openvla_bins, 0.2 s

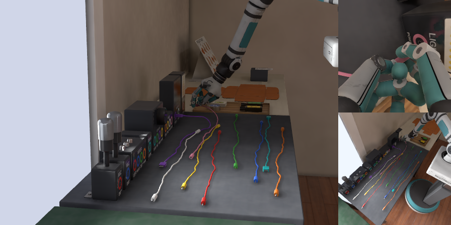R 125 -28 2356, -58 77 28, -7 -39 92, 18, tips 0 14 125, 16 -5 146, 10 16 147, 15 -11 104, 22 8 80. Base. Camera 519, 0 -98 -21

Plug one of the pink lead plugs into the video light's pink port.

126 128 128 128 128 128 42 128 128 128 128 128 128 128 128 128 128 128 128 128 128 128 128 128 128
